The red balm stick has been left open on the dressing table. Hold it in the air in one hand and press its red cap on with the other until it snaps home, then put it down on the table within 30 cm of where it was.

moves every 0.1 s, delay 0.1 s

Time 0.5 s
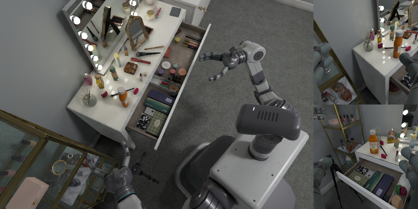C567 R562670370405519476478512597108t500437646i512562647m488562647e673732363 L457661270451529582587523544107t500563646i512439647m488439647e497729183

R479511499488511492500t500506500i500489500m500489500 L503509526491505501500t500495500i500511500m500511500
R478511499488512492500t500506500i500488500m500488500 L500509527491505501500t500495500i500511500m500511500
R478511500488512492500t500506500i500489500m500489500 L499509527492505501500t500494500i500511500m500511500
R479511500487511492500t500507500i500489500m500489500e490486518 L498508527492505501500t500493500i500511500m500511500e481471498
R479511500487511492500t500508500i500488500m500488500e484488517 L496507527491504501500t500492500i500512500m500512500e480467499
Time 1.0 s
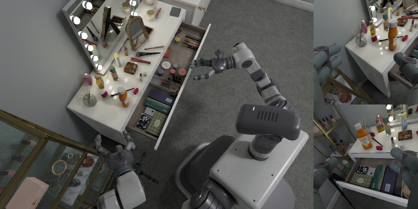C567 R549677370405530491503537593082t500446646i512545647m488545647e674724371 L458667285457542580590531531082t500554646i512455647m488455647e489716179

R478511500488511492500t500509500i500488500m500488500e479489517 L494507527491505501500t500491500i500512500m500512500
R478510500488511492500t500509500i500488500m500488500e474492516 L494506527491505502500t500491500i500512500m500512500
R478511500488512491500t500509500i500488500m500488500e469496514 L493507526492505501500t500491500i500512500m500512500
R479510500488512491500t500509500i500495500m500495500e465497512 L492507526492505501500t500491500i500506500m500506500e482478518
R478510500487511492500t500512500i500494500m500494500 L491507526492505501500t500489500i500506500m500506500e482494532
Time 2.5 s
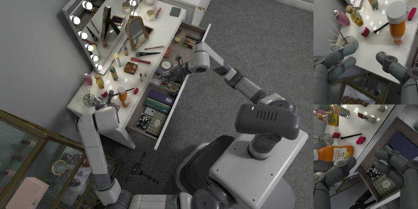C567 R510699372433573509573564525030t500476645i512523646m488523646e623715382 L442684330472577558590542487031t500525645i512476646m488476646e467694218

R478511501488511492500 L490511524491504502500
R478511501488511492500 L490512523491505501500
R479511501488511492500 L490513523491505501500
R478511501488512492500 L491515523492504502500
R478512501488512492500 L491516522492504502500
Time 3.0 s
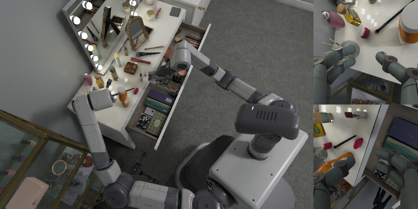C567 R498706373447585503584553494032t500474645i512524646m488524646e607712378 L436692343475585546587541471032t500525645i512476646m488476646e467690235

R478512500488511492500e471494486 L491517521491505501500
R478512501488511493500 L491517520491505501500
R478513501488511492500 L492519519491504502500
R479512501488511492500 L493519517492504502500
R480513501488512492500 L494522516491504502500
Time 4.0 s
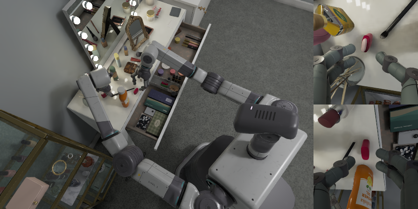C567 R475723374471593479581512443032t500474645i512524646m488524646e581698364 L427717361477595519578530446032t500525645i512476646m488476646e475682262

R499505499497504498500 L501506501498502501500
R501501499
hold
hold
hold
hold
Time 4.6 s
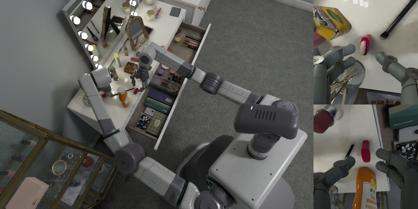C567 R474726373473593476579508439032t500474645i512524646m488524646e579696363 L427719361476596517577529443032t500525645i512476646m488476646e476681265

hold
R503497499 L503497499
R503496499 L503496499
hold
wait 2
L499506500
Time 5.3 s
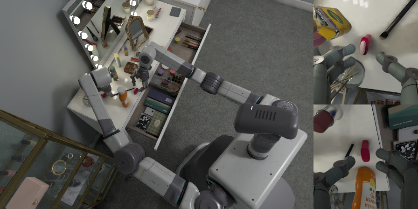C567 R475725373473593476579508439032t500474645i512524646m488524646e579697363 L427719361476596517577529443032t500525645i512476646m488476646e476681265

L496514501
L496519501500499500500
L497519502
L498517502
L498513502t500497500i500502500m500502500
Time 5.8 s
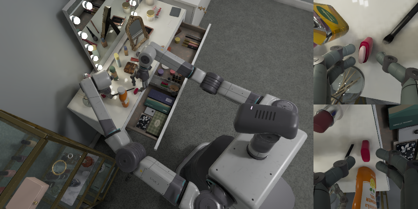C567 R474725373473593476579508439032t500474645i512524646m488524646e579697363 L424728362476596517578529444032t500525645i512476646m488476646e477683266

L499508501t500498499i500501500m500501500
L500504500t500494498i500504499m500504499
L501501499t500499500i500499500m500499500
Lt500497500i500502500m500502500
Lt500502501i500501501m500501501
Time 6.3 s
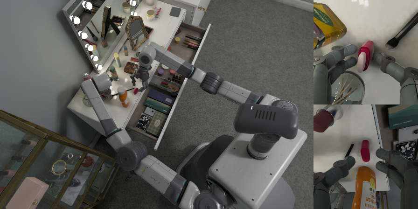C567 R474725373473593476579508439032t500474645i512524646m488524646e579697363 L423732363476596517578529444026t500521645i512478646m488478646e478684268

Lt500497501i500504501m500504501
Lt500497500i500504500m500504500
Lt500496500i500505500m500505500
Lt500495500i500505500m500505500
Li500505500m500505500
Lt500495500i500505500m500505500
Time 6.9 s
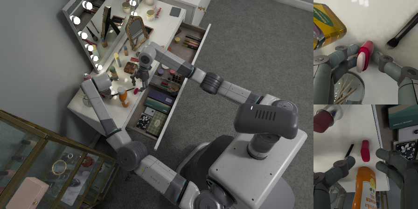C567 R474725373473593476579508439032t500474645i512524646m488524646e579697363 L423732363476596517578529444017t500517645i512483647m488483647e478685268

Lt500498499i500502499m500502499
Lt500494497i500505498m500505498
Lt500490495i500507496m500508496
Lt500489495i500508497m500508497
Lt500489496
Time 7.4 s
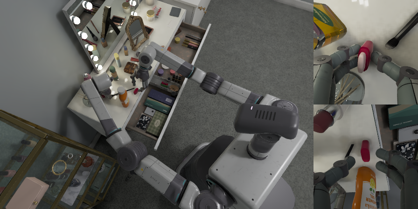C567 R474725373473593476579508439032t500474645i512524646m488524646e579697363 L423732363476596517578529444013t500515645i512486646m488485646e478684268

hold
hold
L504490496
L507481492e499500498
L509474485500499500500
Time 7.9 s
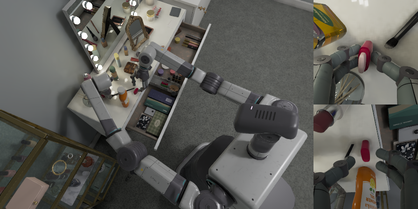C567 R474725373473593476579508439032t500474645i512524646m488524646e579697363 L424731363476596517578529444012t500515645i512486646m488486646e478685267

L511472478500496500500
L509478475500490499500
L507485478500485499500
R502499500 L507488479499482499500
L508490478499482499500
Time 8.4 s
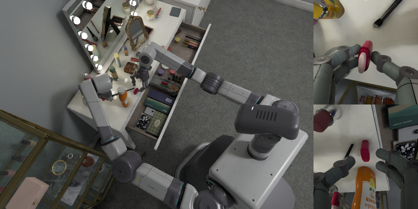C567 R474725373473593476579508439032t500474645i512524646m488524646e579696363 L428720352475596514585529455012t500515645i512486646m488486646e473686257

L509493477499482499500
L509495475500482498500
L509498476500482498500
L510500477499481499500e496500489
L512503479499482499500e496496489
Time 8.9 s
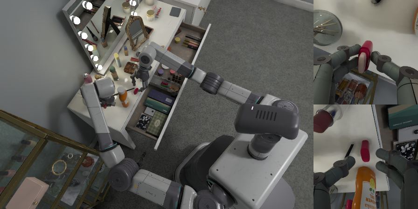C567 R475725373473593476579508439032t500474645i512524646m488524646e579696363 L432717339474596505596526487012t500515645i512486646m488486646e470688248

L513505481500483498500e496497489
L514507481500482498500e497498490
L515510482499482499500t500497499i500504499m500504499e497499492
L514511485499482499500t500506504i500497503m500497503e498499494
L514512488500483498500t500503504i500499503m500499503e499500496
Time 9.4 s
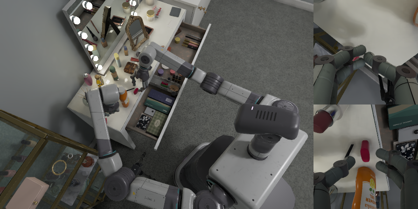C567 R475725373473593476579508439032t500474645i512524646m488524646e579696363 L438722328476597495595525520000t500505641i512493644m488493644e467687240

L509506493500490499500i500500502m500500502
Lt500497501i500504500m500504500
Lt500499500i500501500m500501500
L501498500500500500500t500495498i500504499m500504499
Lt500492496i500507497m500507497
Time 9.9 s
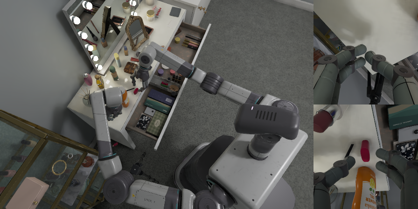C567 R475725373473593476579508439032t500474645i512524646m488524646e579696363 L442725325478597491591523535000t500507645i512493646m488493646e467686238

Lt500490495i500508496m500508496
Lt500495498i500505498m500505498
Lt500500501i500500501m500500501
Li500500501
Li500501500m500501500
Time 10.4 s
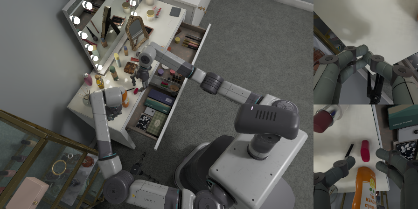C567 R475725373473593476579508439032t500474645i512524646m488524646e579696363 L442725325478597491591523535000t500504644i512495646m488495646e467686238

Lt500498499i500502499m500502499
hold
Lm500502499
L502496499502499501500t500501500i500499500m500499500
L501492499505498501500t500512501i500489501m500489501
L499486500508497502500t500523501i500483500m500483500
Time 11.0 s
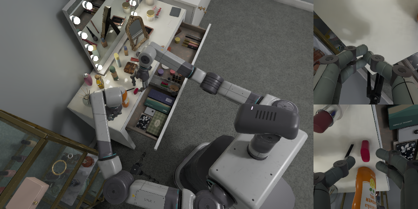C567 R475725373473593476579508439032t500474645i512524646m488524646e579696363 L442725325478597492590523536000t500505645i512495646m488495646e467687237

L497481501512496502500t500525500i500477500m500477500
L495480503515495502500t500517500
L492481505516494503500i500489500m500489500
L490484507515494503500
L489485508514494503500
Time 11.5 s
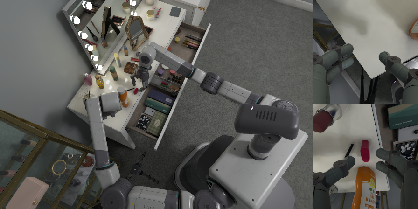C567 R475725373473593476579508439032t500474645i512524646m488524646e579696363 L439716326474596513586517548042t500531646i512471647m488471647e465687229

L489485509515495503500
L489485509516495503500
L490487507514495503500
L491488507512495503500
L493490506510496502500
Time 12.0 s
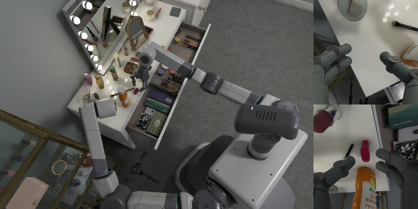C567 R475725373473593476579508439032t500474645i512524646m488524646e579696363 L432709332467588535580506560045t500532646i512470647m488470647e465688223

L497491504508497501500
L499493502505498501500
hold
hold
hold
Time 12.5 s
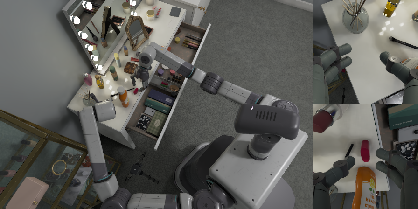C567 R475725373473593476579508439032t500474645i512524646m488524646e579696363 L429706334463582544576500564045t500532646i512470647m488470647e465689220

L503497501501497499500t500505500i500494500m500495500
L505495502501492498500t500506500m500494500
L508492503501487496500m500495500
L510491503501484495500t500502500i500498500
L511491503501483495500
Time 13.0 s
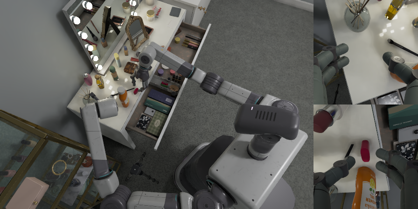C567 R475725373473593476579508439032t500474645i512524646m488524646e579696363 L431704335461583540566496575055t500537646i512464647m488465647e465688223

L511490503502483494500
L510489502502483494500
L510490502501483494500
L510490502501483495500
L510490502501483495500
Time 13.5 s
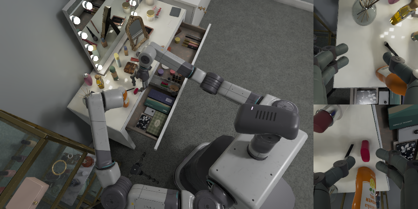C567 R475725373473593476579508439032t500474645i512524646m488524646e579696363 L436700336459587529538487592055t500537646i512464647m488464647e465686231

L510489502502483494500
L510489502502483494500
L510490503501483495500
L510490503501483495500e502487516
L510490502502483494500e501482512
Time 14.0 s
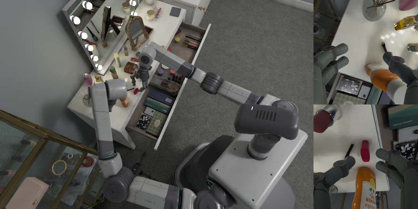C567 R475725373473593476579508439032t500474645i512524646m488524646e579696363 L441695337461590518505482598055t500537646i512464647m488464647e467683240

L509489502502483494500e502483512
L510490503501484495500e503484514
L510490503501483495500e503484514
L509490504502483494500e504485513
L509490504502483494500e505485513
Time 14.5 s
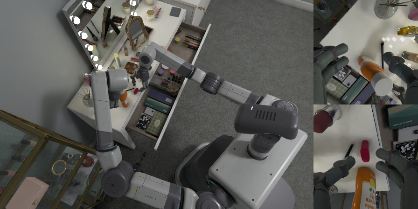C567 R475725373473593476579508439032t500474645i512524646m488524646e579697363 L445691338467594509471481594055t500537646i512464647m488464647e467673246

L510490503502483494500e505484513
L510491504501483495500e505486513
L508491505501483495500e506487514
L509491506502483494500e506487514
L509490506502483494500e507486513
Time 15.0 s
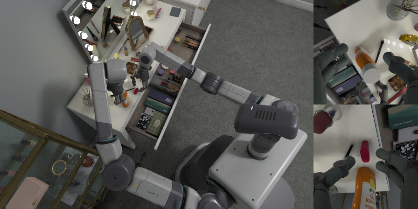C567 R475725373473593476579508439032t500474645i512524646m488524646e579697363 L450687341476597502440483578055t500537646i512464647m488464647e470665251

L509492506502483494500e507487513
L508492507502483495500e508488514
L508494508501483495500e509489515
L508494509501484494500e510489515
L506495509502483494500e509491514
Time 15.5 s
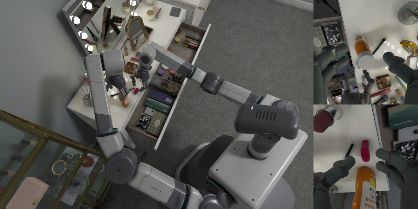C567 R475725373473593476579508439032t500474645i512524646m488524646e579696363 L454683345486599499417489554055t500537646i512464647m488464647e473657257

L506496509502483495500e509492514
R502498499 L505498509502484495500e509494515
L504498510502485495500e509497515
L503500508501487496500
L503503505501490497500
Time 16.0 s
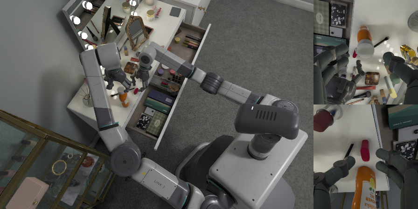C567 R475725373473593476579508439032t500474645i512524646m488524646e579696363 L456683350497600499403497526055t500537646i512464647m488464647e477653262

L502501503501494498500
L502500500501497499500
hold
L502499499500500500500
hold
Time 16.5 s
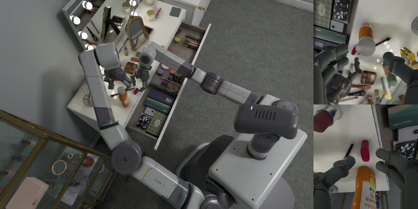C567 R475725373473593476579508439032t500474645i512524646m488524646e579697363 L457684351500600500402500517055t500537646i512464647m488464647e477654264

L501500500t500499500i500501500m500501500
L500507500
L499515500t500498500i500502500m500502500
L499519499t500496500i500503500m500503500
L500520499t500498500i500502500m500502500
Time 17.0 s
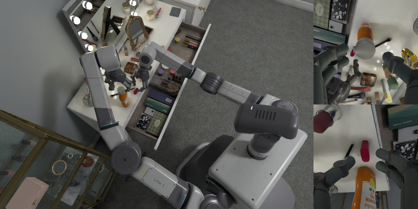C567 R475725373473593476579508439032t500474645i512524646m488524646e579697363 L456689352500600500402500517053t500536646i512465647m488465647e477656263

L501515499t500497500i500503500m500503500
L502509499t500497500
L502504499
L502501499t500492498i500506499m500506499
Lt500498500i500502500m500501500
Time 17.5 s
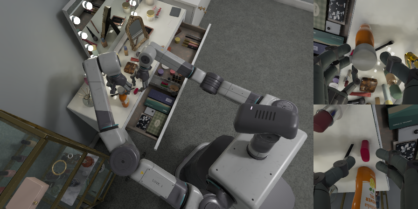C567 R475725373473593476579508439032t500474645i512524646m488524646e579697363 L456696352500600500402500517046t500531646i512469647m488468647e475660262

L501499500t500501500m500501500
Lt500499500i500502500m500502500
Lt500495500i500505500m500505500
L502498499t500495500
Lt500496500i500505500m500504500
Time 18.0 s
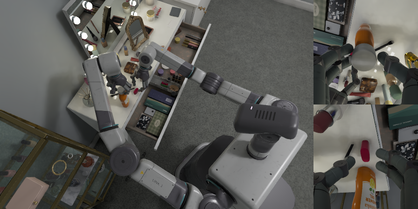C567 R475725373473593476579508439032t500474645i512524646m488524646e579697363 L456696352500600500402500517036t500526645i512474646m488473646e475660262

Lt500496500i500505500m500504500
Lt500501500i500499500m500505500
Lt500495499i500504499m500503499
Lt500483494i500513496m500511496
Lt500477491i500517495m500515495
Lt500479492
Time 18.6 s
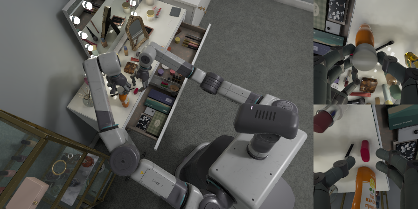C567 R475725373473593476579508439032t500474645i512524646m488524646e579697363 L456696352500600500402500517030t500524645i512476646m488476646e475660262

Li500517495m500516495
hold
hold
L502495499
L502492499
L502488500t500478491i500518494m500517495
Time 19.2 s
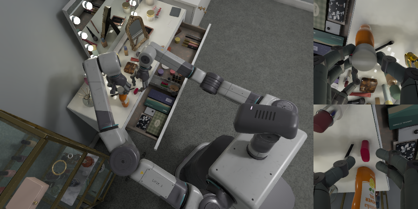C567 R475725373473593476579508439032t500474645i512524646m488524646e579697363 L456696352500600500402500517029t500523645i512476646m488477646e475660262

L502486500t500475490i500521493m500519494
L502485499t500473487i500523491m500521492
L502486499t500472487m500522492
L502491499
hold
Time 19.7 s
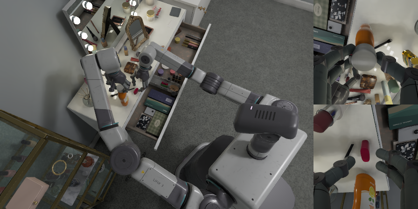C567 R475725373473593476579508439032t500474645i512524646m488524646e579697363 L456690352500600500402500517028t500522645i512477646m488477646e476657263

L501497499
hold
L502497498
L502496492500500502500
L501493484501500503500
